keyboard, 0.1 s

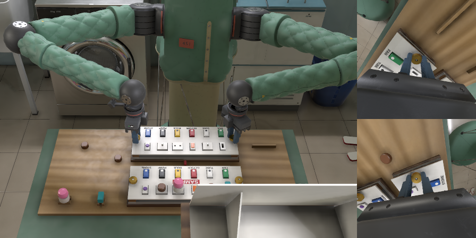R -133 1166 1151, 1 100 0, 14 0 99, 24. L 219 1166 1156, 0 100 0, 52 0 -85, 24. Base. Camera 1232, 1 68 73, 100 -2 0

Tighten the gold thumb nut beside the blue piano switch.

R> x2 L> x2
